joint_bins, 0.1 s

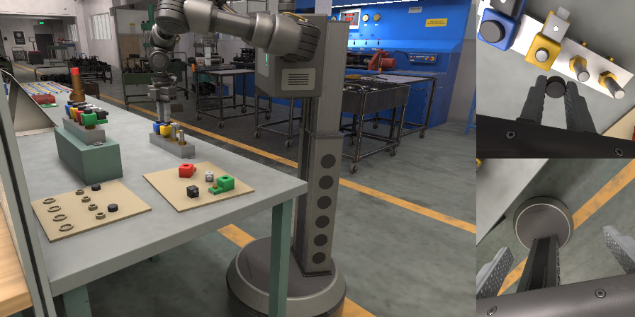R joints 127 33 -85 142 -79 38 -156, 335 -194 1163, 0 0 -100, 0 -100 0, 110. L joints 104 4 -111 93 -70 13 45, 512 39 974, 0 0 -100, -73 69 0, 23. Torso joints 761. Base. Camera 394 1306 1253, -12 -94 -33, -99 13 0

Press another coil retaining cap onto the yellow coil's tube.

128 128 128 128 128 128 128 255 128 124 128 125 128 130 121 0 128 128 128 128
